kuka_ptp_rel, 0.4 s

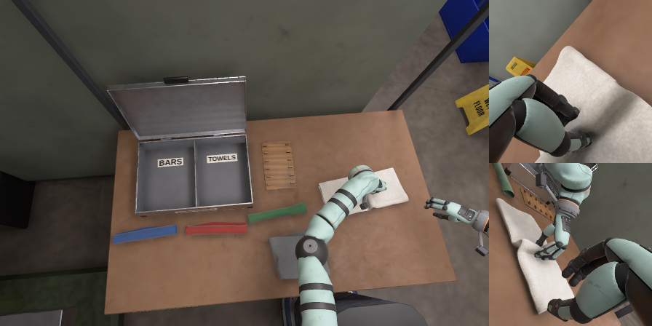R joints 103 96 -119 127 21 -2 70, 455 -241 962, 24 24 -94, 67 66 34, 28, tips 13 19 104, 18 60 105, 3 59 105. L joints 78 14 -59 53 107 -69 -22, 558 -93 868, 2 1 -100, -9 100 1, 6, tips 13 -23 105, 19 -42 105, 4 -43 105. Torso joints 237. Base. Camera 339 402 1891, 34 -4 -94, -9 -100 0

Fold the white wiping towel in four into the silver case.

R: PTP_REL {A1 -0.07, A2 0.24, A3 0.07, A4 0.29, A5 -0.05, A6 -0.13, A7 -0.02}
R: GRIP(28.3)
L: PTP_REL {A1 2.13, A2 1.70, A3 0.89, A4 3.21, A5 1.35, A6 -2.23, A7 3.85}
L: GRIP(0.0)
L: SET_thumb({thumb_x 2.7, thumb_y -15.9, thumb_z -10.2})
L: SET_index({index_x -2.1, index_y 11.5, index_z -7.4})
L: SET_middle({middle_x 0.3, middle_y 6.4, middle_z -4.1})
